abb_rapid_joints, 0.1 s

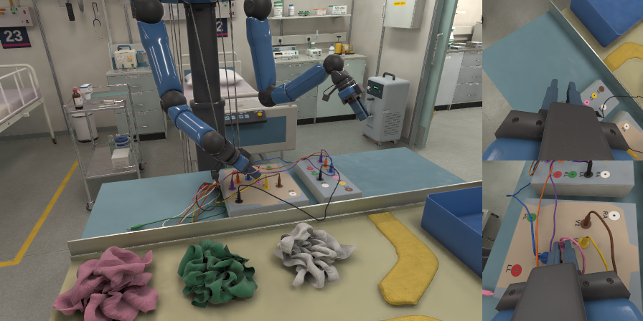R joints -21 19 66 45 -84 -91, 466 104 85, -21 67 -71, 95 30 0, 10. L joints 42 3 122 0 -88 0, 429 532 254, 44 41 -80, 67 -74 -1, 21. Torso joints 837. Base. Camera 1484 -136 630, -89 17 -42, 20 98 -3
T_ROB_R: MoveAbsJ [-21.4,18.9,65.9,44.9,-83.7,-91.1], vmax, fine, tool0;
T_ROB_R: g_MoveTo 9.9;
T_ROB_L: MoveAbsJ [42.0,3.0,122.1,-0.3,-88.3,-0.1], vmax, fine, tool0;
T_ROB_L: g_MoveTo 20.9;
Set_torso [836.5];
Set_base [0.0,0.0,0.0];

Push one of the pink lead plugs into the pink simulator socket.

T_ROB_R: MoveAbsJ [-21.3,19.1,65.3,45.0,-83.6,-91.4], vmax, fine, tool0;
T_ROB_R: g_MoveTo 0.1;
Set_base [0.1,0.2,0.0];
